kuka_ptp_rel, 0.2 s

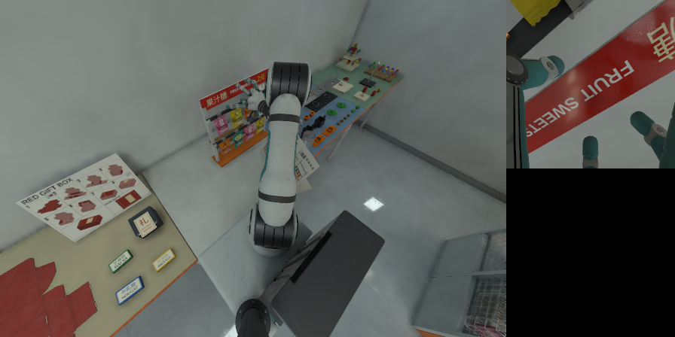R joints 49 40 103 127 70 -150, 661 -403 454, 100 0 6, -6 -1 100, 88, tips 0 -52 147, 112 -36 129, 31 42 147, -31 42 147, -112 -36 130. Torso joints 804. Base. Camera -4 135 959, 42 -39 -82, -68 -73 0

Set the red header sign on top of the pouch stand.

PTP_REL {A1 5.31, A2 -0.38, A3 0.85, A4 -9.53, A5 2.90, A6 12.14}
GRIP(77.0)
SET_thumb({thumb_x 0.0, thumb_y 6.4, thumb_z 0.0})
SET_middle({middle_x -3.5, middle_y -4.6, middle_z 0.0})
SET_ring({ring_x 3.5, ring_y -4.6, ring_z 0.0})
